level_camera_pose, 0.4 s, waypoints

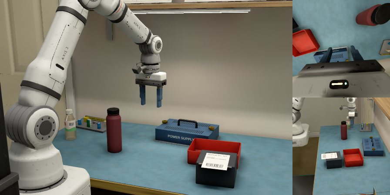R 13 355 1342, 0 100 1, -86 -1 52, 60. Base. Camera 546, 0 24 97, 100 2 0
R503589585500600501414499552060 B500500500

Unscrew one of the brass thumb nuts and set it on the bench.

R507595607500600501417500556060
